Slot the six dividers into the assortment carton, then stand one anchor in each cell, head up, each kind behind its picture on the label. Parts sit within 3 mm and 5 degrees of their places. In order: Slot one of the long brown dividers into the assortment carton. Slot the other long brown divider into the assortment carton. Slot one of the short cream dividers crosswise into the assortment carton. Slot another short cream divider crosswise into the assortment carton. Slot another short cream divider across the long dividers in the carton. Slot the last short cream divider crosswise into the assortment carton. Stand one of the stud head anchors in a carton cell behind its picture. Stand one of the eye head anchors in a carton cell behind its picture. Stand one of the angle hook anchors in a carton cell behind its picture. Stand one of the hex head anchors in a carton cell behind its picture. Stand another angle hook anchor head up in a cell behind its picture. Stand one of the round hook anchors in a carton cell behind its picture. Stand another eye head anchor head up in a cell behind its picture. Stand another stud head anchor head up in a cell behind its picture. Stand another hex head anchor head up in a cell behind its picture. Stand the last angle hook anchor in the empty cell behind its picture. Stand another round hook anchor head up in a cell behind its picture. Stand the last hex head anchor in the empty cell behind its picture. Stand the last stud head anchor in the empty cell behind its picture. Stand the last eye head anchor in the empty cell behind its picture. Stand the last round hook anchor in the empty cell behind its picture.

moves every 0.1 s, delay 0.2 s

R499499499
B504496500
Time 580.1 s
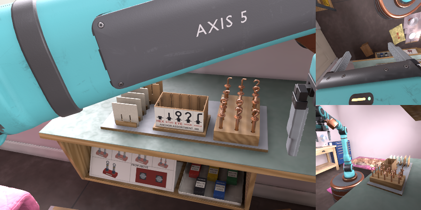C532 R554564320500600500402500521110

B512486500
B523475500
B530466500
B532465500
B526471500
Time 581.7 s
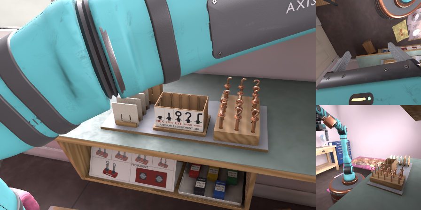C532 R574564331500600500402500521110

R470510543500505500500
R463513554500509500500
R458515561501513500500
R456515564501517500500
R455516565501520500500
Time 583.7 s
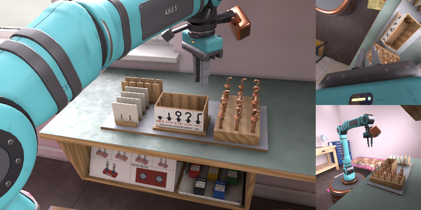C532 R519588422501600500461501592018

R455516566501524501500
R455516566500524500500
R455516566500524500500
R455517566501524500500
R455517566501523500500
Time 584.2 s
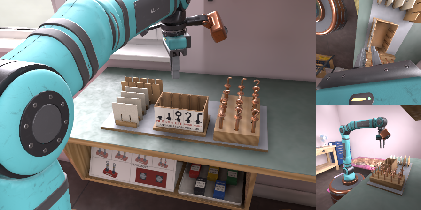C532 R503594448500600500492500600018

R455517565501522501500
R455516565500520501500
R456516565500516501500
R456517565500512500500
R457521563
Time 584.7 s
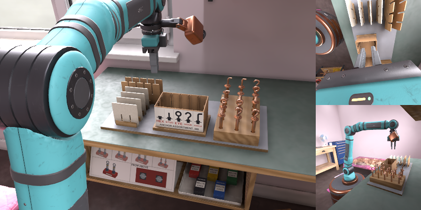C532 R487601474500600500521500598018

R460526558501504500500
R469532546
R478536532
R488532518
R494525508
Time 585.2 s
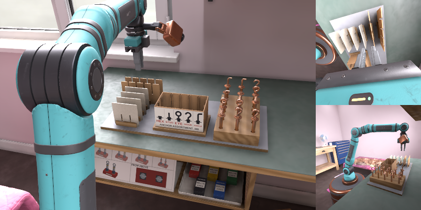C532 R473611497501600500529500596018

R498515502
hold
hold
hold
hold
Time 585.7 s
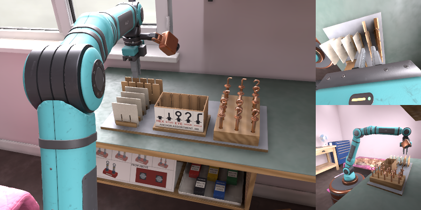C532 R471619501500600500530500596018

hold
hold
R500498499
hold
R500497499
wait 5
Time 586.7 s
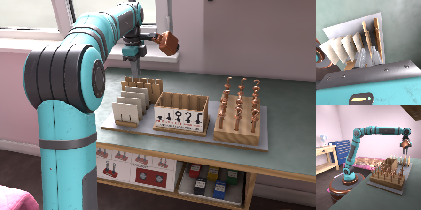C532 R471619501500600500530500596018

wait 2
R505504498
R508511497
R509522497
R506531497
R502531498
R500525499
R500514499
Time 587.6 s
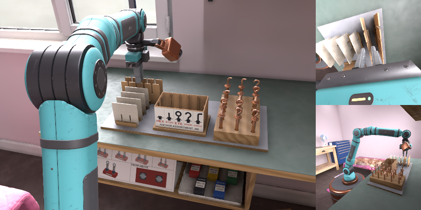C532 R473627500500600500530500596018

hold
hold
R500500499500500500482
R500499499
hold
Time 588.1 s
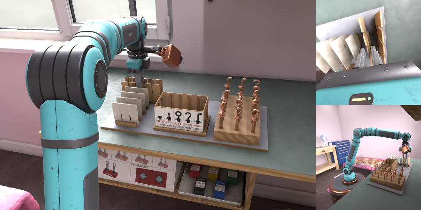C532 R473631500500600500530500596010

hold
R500498499
R500492499
R500483499
R500466499
R501451498
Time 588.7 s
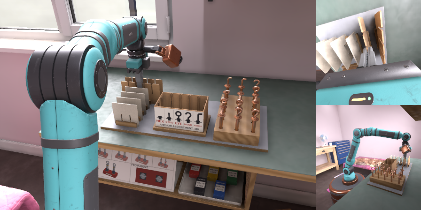C532 R473629500500600500530500596002

R504438496
R510434490
R522441479
R535454468
R547471458
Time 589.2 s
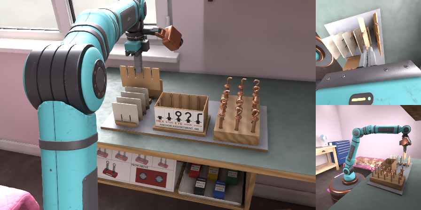C532 R475609498500600500530500596002

R553485453
R556493451
R557498450
R556499450
R554499452
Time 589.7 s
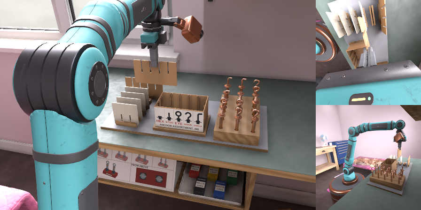C532 R494602481500600501529500596002

R547500458
R539501465
R527505475
R515507485
R507507492
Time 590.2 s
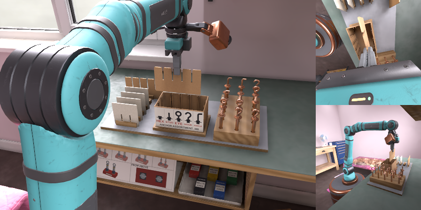C532 R511603465500600500530500596002

hold
hold
hold
hold
hold
hold
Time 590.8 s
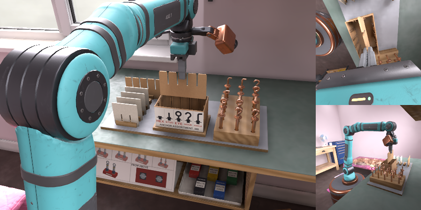C532 R513605463500600500530500596002

R498499500
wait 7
R500503499
R500508499
R500514499
R500520499
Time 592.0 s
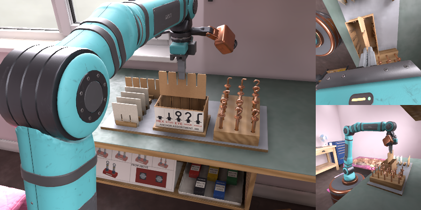C532 R513605463500600500530500596002

R500530499
R500540499
R499548499
R499549499
R499541499
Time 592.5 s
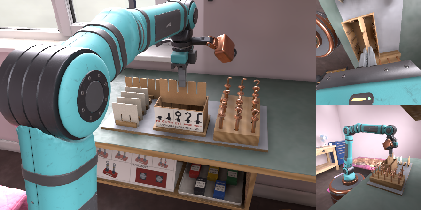C532 R513616463500600500530500596002

R499530499
hold
R500507499
hold
R500500499
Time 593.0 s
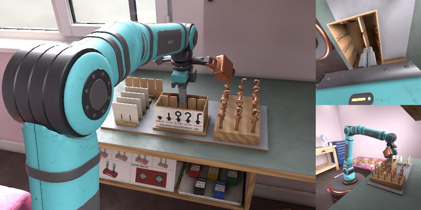C532 R513629463500600500530500596002

hold
hold
R499499499500500500516
hold
hold
hold
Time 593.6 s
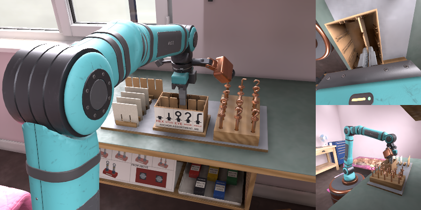C532 R513630463500600500530500596018

R499494499
R499487499
R497476502
R493465507
R484465519
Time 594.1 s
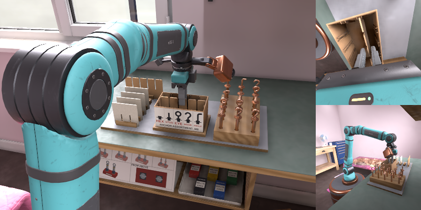C532 R513627463500600500530500596018

R471474533
R460486546
R452494555
R448497559
R447498560
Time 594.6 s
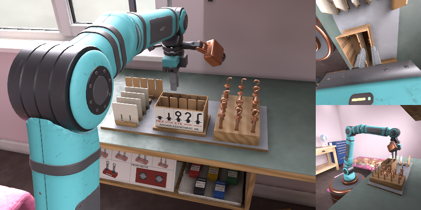C532 R503618476501600500530500596018

R447499560
R448499560
R451501555
R458504548
R468508536
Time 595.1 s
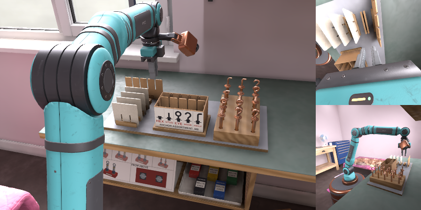C532 R484618500501600500530500596018

R480510522
R490510511
hold
R499503501
hold
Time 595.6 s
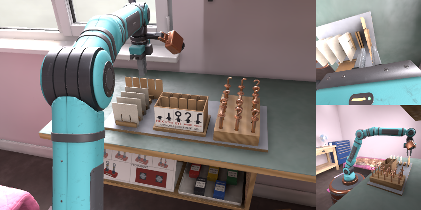C532 R476622510501600500530500596018

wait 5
R501499498
hold
hold
hold
hold
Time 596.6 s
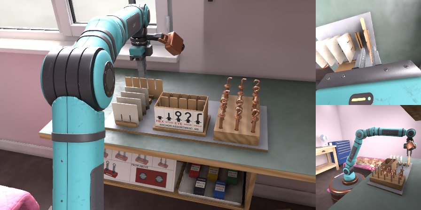C532 R476622510500600500530500596018

R500504499
R500509498
R500517498
R501521499
R501519499
R501515499
R500508499
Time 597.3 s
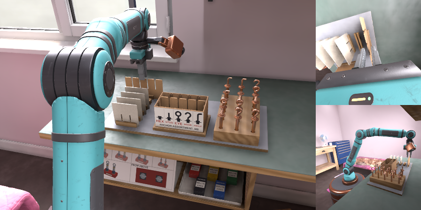C532 R476627509500600500530500596018

hold
hold
R500499499500501500482
hold
hold
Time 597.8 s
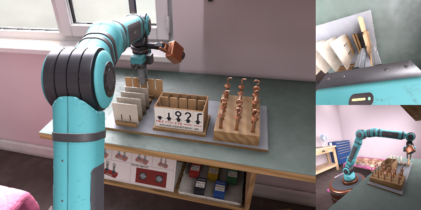C532 R476631509500600500530500596016

hold
R500498499
R500492499
R500483499
R500467499
R501452498
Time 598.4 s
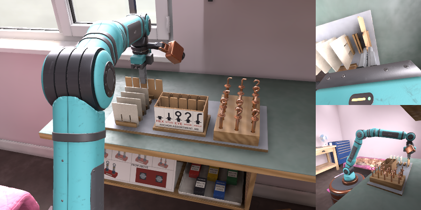C532 R476630509500600500530500595002

R503439495
R507434489
R516441476
R525454462
R534470449
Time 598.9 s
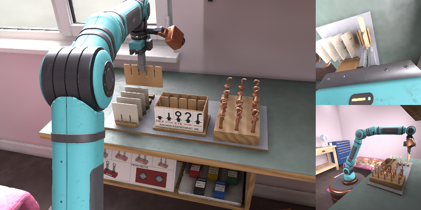C532 R477611508500600500530500595002

R538484442
R541493439
R542497437
R542498437
R541498437
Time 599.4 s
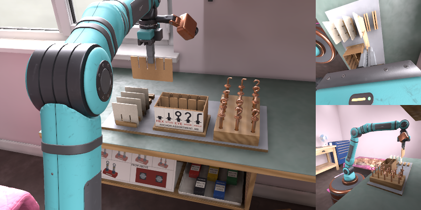C532 R490602488500600500530500595002

R540499438
R539499441
R534500448
R528502457
R519505470
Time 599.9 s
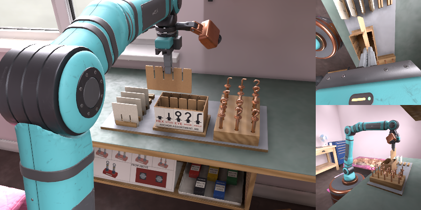C532 R504602465500600500530500595002

R511508482
R505506491
hold
R500501498
hold
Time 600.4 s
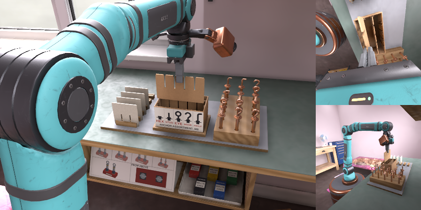C532 R510604455500600500530500595002

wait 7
R499499500
hold
hold
R499503500
R499508500
R499514500
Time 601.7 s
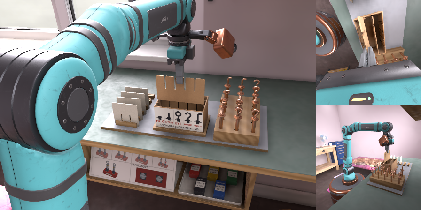C532 R510605455500600500530500595002

R499520499
R500530499
R500540499
R499548499
R499549499
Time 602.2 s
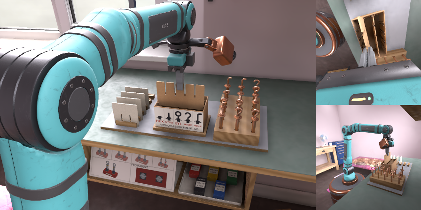C532 R510614455500600500530500595002

R499541499
R499530499
R499517499
hold
hold
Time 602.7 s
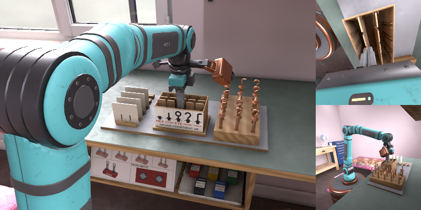C532 R510629455500600500530500595002

hold
hold
R500500499500500500516
hold
hold
hold
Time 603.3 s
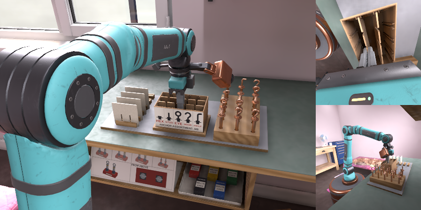C532 R510630455500600500530500595017

R499497499
R499491499
R499483500
R496472502
R490464507
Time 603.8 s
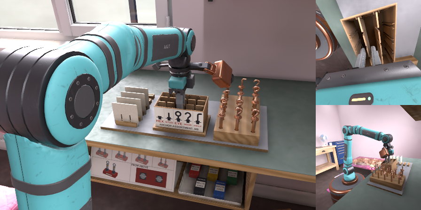C532 R510628455500600500530500595018

R477468518
R463477529
R451489539
R445495544
R442498546
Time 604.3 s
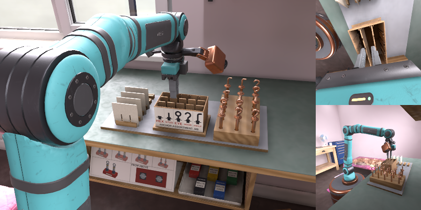C532 R502619463501600500530500595018

R441498547
R441499546
R443499544
R450503539
R460506532
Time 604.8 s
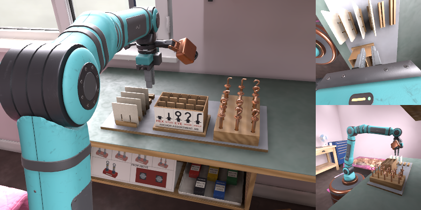C532 R481618482501600500530500595018

R473509521
R485511511
R493507504
hold
hold
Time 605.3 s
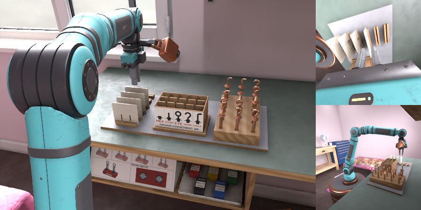C532 R470622491501600500530500595018

R500500499
hold
hold
hold
hold
hold
